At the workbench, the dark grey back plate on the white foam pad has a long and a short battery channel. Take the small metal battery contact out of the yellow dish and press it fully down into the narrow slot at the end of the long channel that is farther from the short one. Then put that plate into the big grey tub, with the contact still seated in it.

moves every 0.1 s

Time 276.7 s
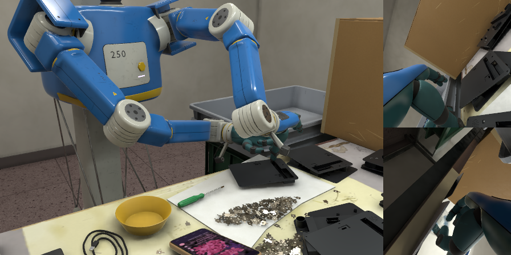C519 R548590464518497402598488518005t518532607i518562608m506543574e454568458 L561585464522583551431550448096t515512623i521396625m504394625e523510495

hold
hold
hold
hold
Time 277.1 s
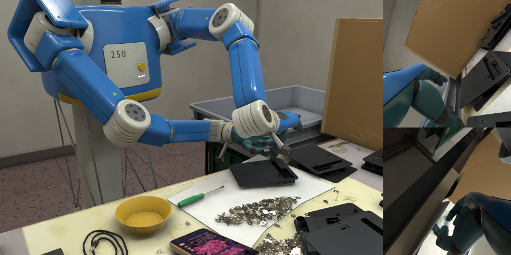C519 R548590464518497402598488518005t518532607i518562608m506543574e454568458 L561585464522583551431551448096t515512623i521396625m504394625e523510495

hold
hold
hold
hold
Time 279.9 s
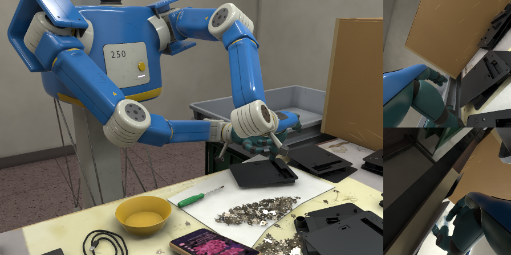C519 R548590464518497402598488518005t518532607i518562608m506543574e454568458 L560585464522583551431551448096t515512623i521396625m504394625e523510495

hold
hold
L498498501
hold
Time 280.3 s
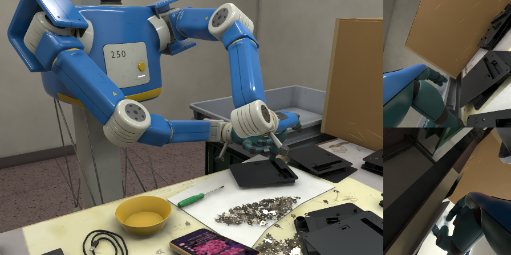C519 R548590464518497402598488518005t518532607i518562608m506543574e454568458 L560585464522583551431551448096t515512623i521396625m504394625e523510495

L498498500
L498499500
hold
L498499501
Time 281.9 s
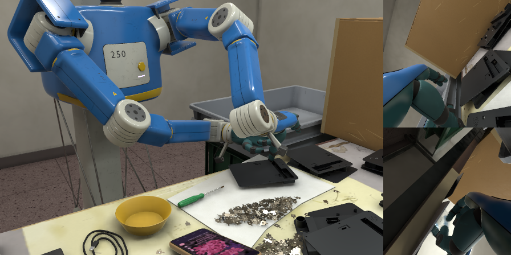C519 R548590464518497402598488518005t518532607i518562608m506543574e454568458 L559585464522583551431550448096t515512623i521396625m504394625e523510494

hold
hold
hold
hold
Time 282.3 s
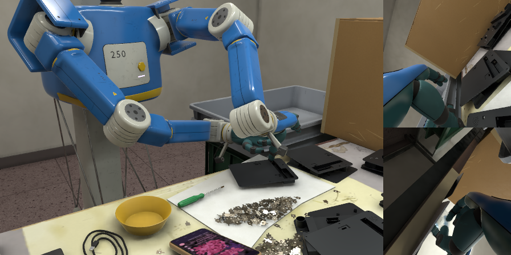C519 R548590464518497402598488518005t518532607i518562608m506543574e454568458 L559585464522583551431550448096t515512623i521396625m504394625e523510494

hold
hold
hold
hold
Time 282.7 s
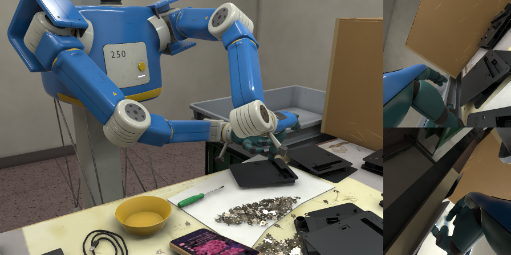C519 R548590464518497402598488518005t518532607i518562608m506543574e454568458 L559585464522583551431550448096t515512623i521396625m504394625e523510494

hold
hold
hold
hold
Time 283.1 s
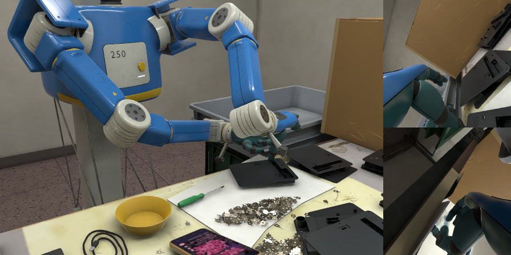C519 R548590464518497402598488518005t518532607i518562608m506543574e454568458 L559585464522583551431550448096t515512623i521396625m504394625e523510494

hold
hold
hold
hold
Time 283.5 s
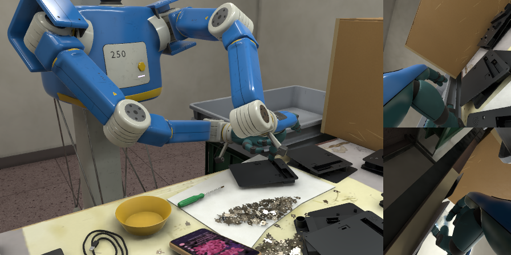C519 R548590464518497402598488518005t518532607i518562608m506543574e454568458 L559585464522583551431550448096t515512623i521396625m504394625e523510494

hold
hold
hold
hold
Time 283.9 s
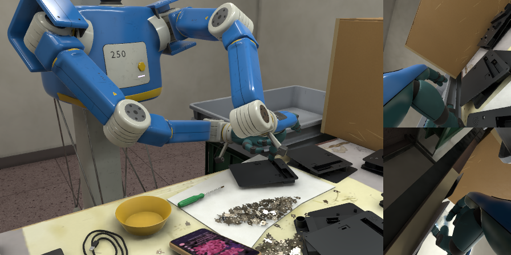C519 R548590464518497402598488518005t518532607i518562608m506543574e454568458 L559585464522583551431550448096t515512623i521396625m504394625e523510494

hold
hold
hold
hold
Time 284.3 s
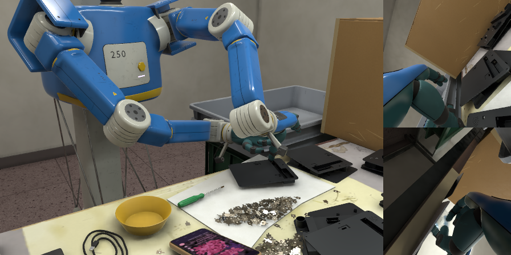C519 R548590464518497402598488518005t518532607i518562608m506543574e454568458 L559585464522583551431550448096t515512623i521396625m504394625e523510494

hold
hold
hold
hold
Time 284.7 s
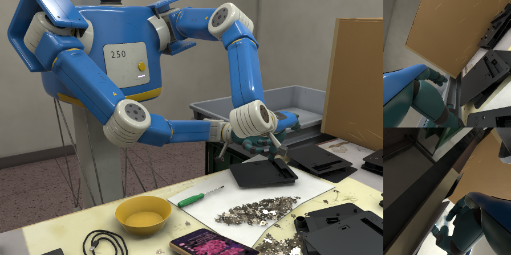C519 R548590464518497402598488518005t518532607i518562608m506543574e454568458 L559585464522583551431550448096t515512623i521396625m504394625e523510494

hold
hold
hold
hold
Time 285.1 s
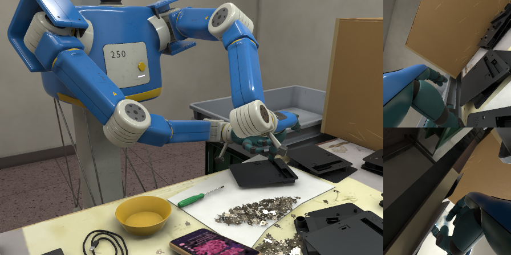C519 R548590464518497402598488518005t518532607i518562608m506543574e454568458 L559585464522583551431550448096t515512623i521396625m504394625e523510494

hold
hold
hold
hold
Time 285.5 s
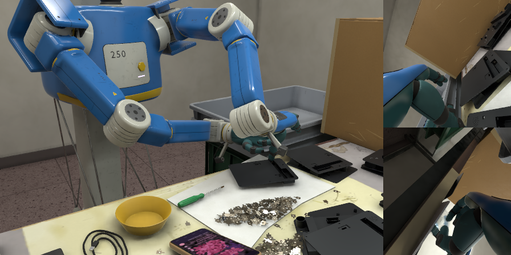C519 R548590464518497402598488518005t518532607i518562608m506543574e454568458 L559585464522583551431550448096t515512623i521396625m504394625e523510494

hold
hold
hold
hold
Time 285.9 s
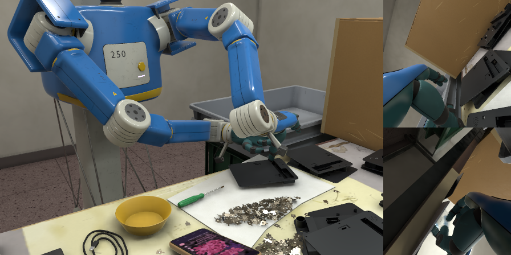C519 R548590464518497402598488518005t518532607i518562608m506543574e454568458 L559585464522583551431550448096t515512623i521396625m504394625e523510494

hold
hold
hold
hold
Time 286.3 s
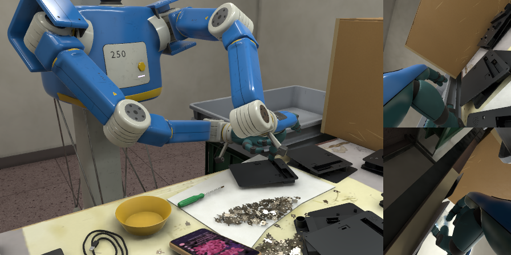C519 R548590464518497402598488518005t518532607i518562608m506543574e454568458 L559585464522583551431550448096t515512623i521396625m504394625e523510494

hold
hold
hold
hold
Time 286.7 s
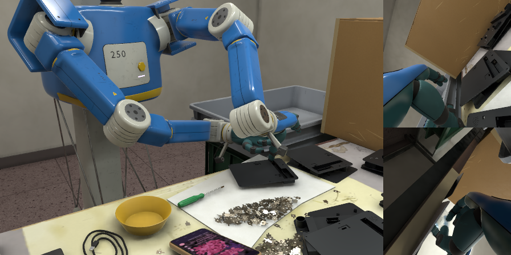C519 R548590464518497402598488518005t518532607i518562608m506543574e454568458 L559585464522583551431550448096t515512623i521396625m504394625e523510494

hold
L498499500
hold
hold
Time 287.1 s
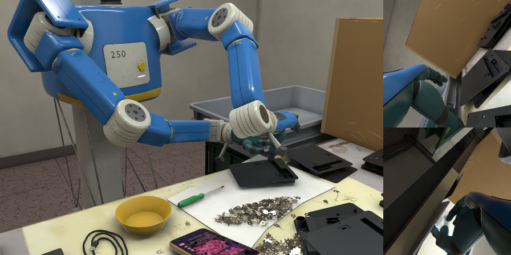C519 R548590464518497402598488518005t518532607i518562608m506543574e454568458 L559585464522583551431551448096t515512623i521396625m504394625e522510494

hold
hold
hold
L498498500
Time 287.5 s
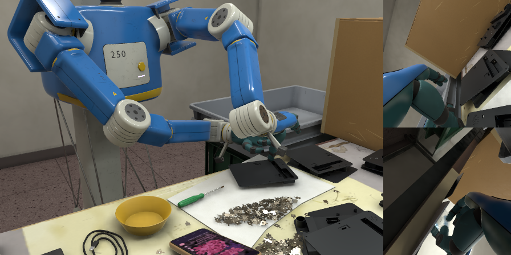C519 R548590464518497402598488518005t518532607i518562608m506543574e454568458 L559585464522583551431550448096t515512623i521396625m504394625e522510494

hold
hold
L499499501
hold
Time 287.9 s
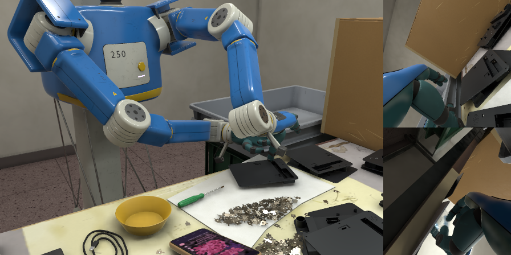C519 R548590464518497402598488518005t518532607i518562608m506543574e454568458 L559585464522583551431551448096t515512623i521396625m504394625e522510494

hold
hold
hold
hold
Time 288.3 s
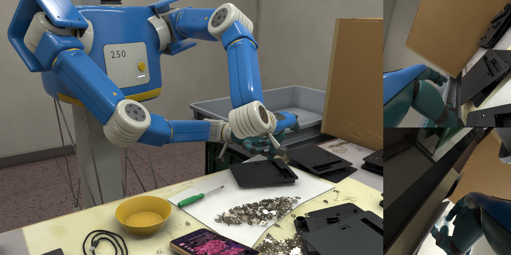C519 R548590464518497402598488518005t518532607i518562608m506543574e454568458 L559585464522583551431551448096t515512623i521396625m504394625e522510494

hold
hold
hold
hold
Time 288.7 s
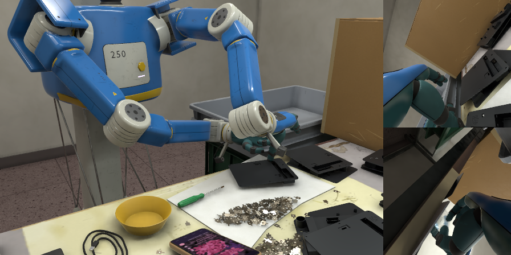C519 R548590464518497402598488518005t518532607i518562608m506543574e454568458 L559585464522583551431551448096t515512623i521396625m504394625e522510494

hold
hold
hold
hold
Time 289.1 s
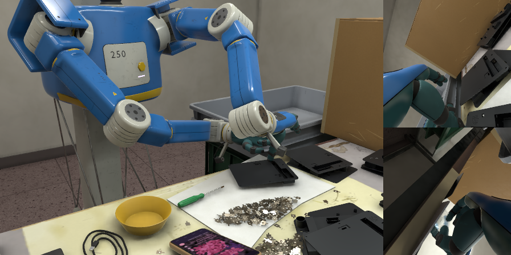C519 R548590464518497402598488518005t518532607i518562608m506543574e454568458 L559585464522583551431551448096t515512623i521396625m504394625e522510494

hold
hold
hold
hold
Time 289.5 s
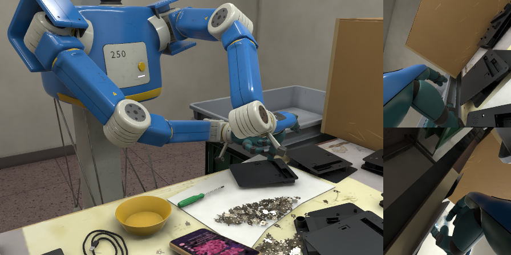C519 R548590464518497402598488518005t518532607i518562608m506543574e454568458 L559585464522583551431551448096t515512623i521396625m504394625e522510494

hold
hold
hold
L500498500
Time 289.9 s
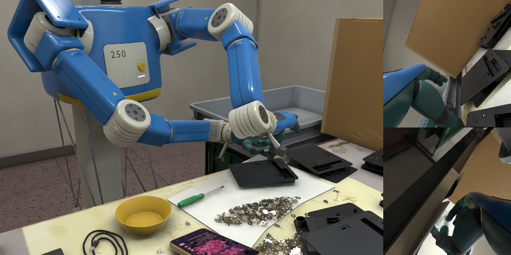C519 R548590464518497402598488518005t518532607i518562608m506543574e454568458 L559585464522583551431551448096t515512623i521396625m504394625e522510494

L501498500
hold
L501499500
hold
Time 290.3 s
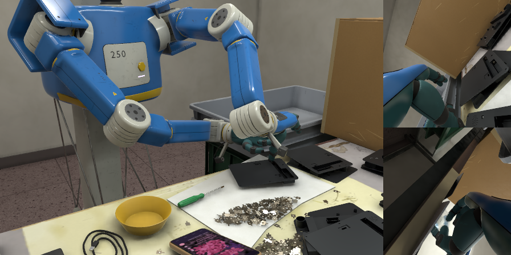C519 R548590464518497402598488518005t518532607i518562608m506543574e454568458 L559585464522583551431551448096t515512623i521396625m504394625e522510494

L501498500
hold
hold
L500496501
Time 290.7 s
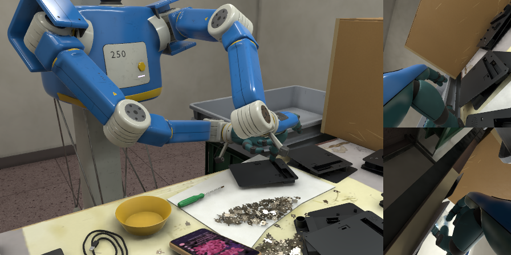C519 R548590464518497402598488518005t518532607i518562608m506543574e454568458 L560585464522583551431551448096t515512623i521396625m504394625e522511494

L499493501
L498491500
L498491500
hold
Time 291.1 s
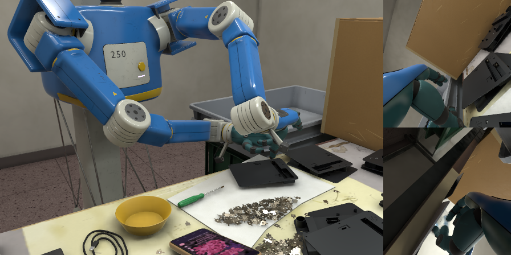C519 R548590464518497402598488518005t518532607i518562608m506543574e454568458 L560582464522583551431551448096t515512623i521396625m504394625e523508495

L499497501
hold
hold
hold
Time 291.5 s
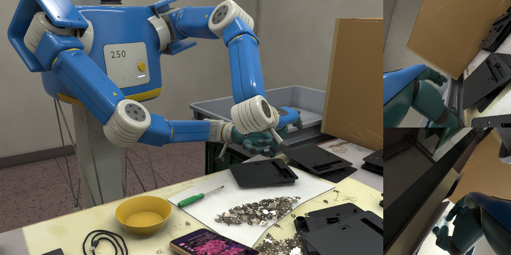C519 R548590464518497402598488518005t518532607i518562608m506543574e454568458 L560582464522583551431551448096t515512623i521396625m504394625e523508495

hold
hold
hold
hold
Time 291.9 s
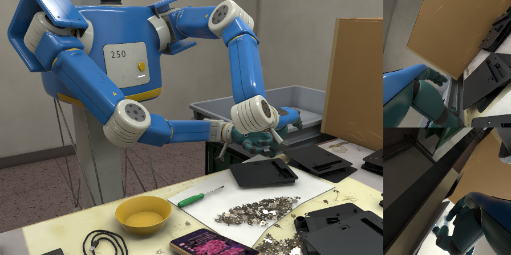C519 R548590464518497402598488518005t518532607i518562608m506543574e454568458 L560582464522583551431551448096t515512623i521396625m504394625e523508495

hold
hold
hold
hold
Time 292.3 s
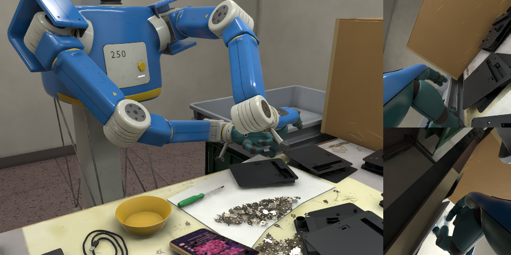C519 R548590464518497402598488518005t518532607i518562608m506543574e454568458 L560582464522583551431551448096t515512623i521396625m504394625e523508495

hold
hold
hold
hold
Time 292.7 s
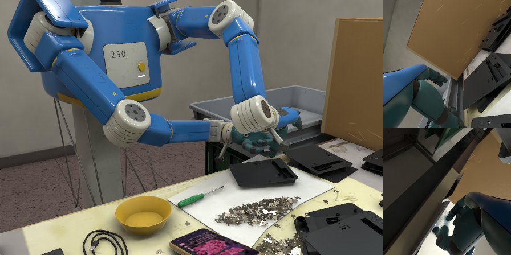C519 R548590464518497402598488518005t518532607i518562608m506543574e454568458 L560582464522583551431551448096t515512623i521396625m504394625e523508495

hold
hold
hold
hold
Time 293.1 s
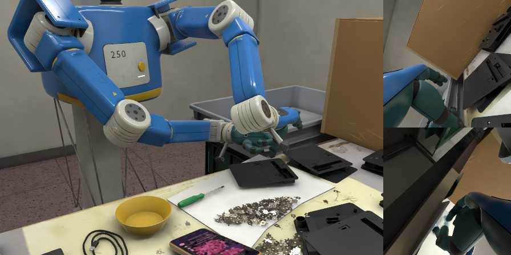C519 R548590464518497402598488518005t518532607i518562608m506543574e454568458 L560582464522583551431551448096t515512623i521396625m504394625e523508495

hold
hold
hold
hold
